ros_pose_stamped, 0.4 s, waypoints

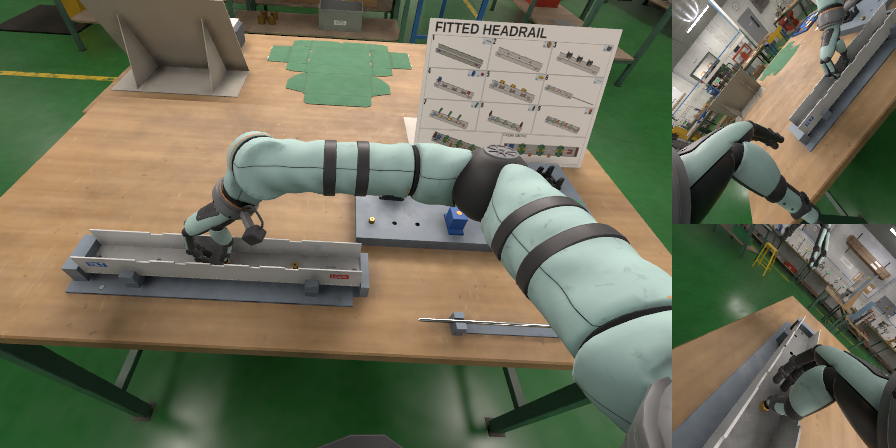R 484 55 23, -8 2 -100, 34 94 0, 14, tips 13 26 104, 20 53 105, 5 53 105. L 422 337 133, 0 0 -100, -90 43 0, 81, tips 13 10 103, 18 -89 104, 3 -90 105. Base. Head -18 42. Camera 142 -25 466, 61 -23 -76, -30 -95 4
right_pose: {position: {x: 0.4842, y: 0.0554, z: 0.0231}, orientation: {x: -0.172, y: -0.984, z: -0.005, w: 0.042}}
right_gripper: {position: 0.0138}
right_thumb: {thumb_x: 0.0132, thumb_y: 0.0264, thumb_z: 0.1038}
right_index: {index_x: 0.0202, index_y: 0.0530, index_z: 0.1050}
right_middle: {middle_x: 0.0049, middle_y: 0.0526, middle_z: 0.1049}
left_pose: {position: {x: 0.4215, y: 0.3372, z: 0.1328}, orientation: {x: -0.536, y: 0.845, z: 0.001, w: 0.002}}
left_gripper: {position: 0.0806}
left_thumb: {thumb_x: 0.0127, thumb_y: 0.0104, thumb_z: 0.1033}
left_index: {index_x: 0.0178, index_y: -0.0890, index_z: 0.1043}
left_middle: {middle_x: 0.0035, middle_y: -0.0895, middle_z: 0.1053}
base: {forward: 0.0000, left: 0.0000, turn_left: 0.000}
head: {pan: -0.313, tilt: 0.729}

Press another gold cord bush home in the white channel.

right_pose: {position: {x: 0.4846, y: 0.0553, z: 0.0276}, orientation: {x: -0.172, y: -0.984, z: -0.006, w: 0.043}}
right_gripper: {position: 0.0159}
right_thumb: {thumb_x: 0.0123, thumb_y: 0.0246, thumb_z: 0.1048}
left_pose: {position: {x: 0.4241, y: 0.3382, z: 0.1319}, orientation: {x: -0.536, y: 0.845, z: 0.001, w: 0.001}}
base: {forward: 0.0000, left: 0.0001, turn_left: 0.000}
